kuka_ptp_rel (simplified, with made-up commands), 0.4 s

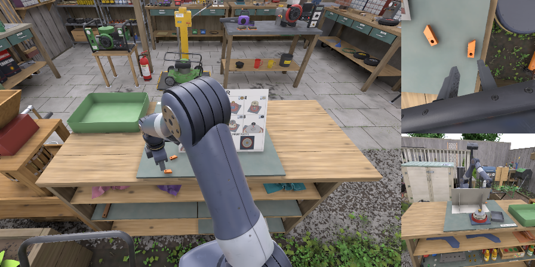R joints -25 41 83 0 55 103, 495 203 70, 0 0 -100, -98 -20 0, 34. Torso joints 531. Base. Camera 21 136 690, 70 -15 -70, -22 -98 0

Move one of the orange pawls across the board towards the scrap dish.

PTP_REL {A1 0.16, A2 -0.56, A3 1.18, A4 0.00, A5 -0.62, A6 -0.16}
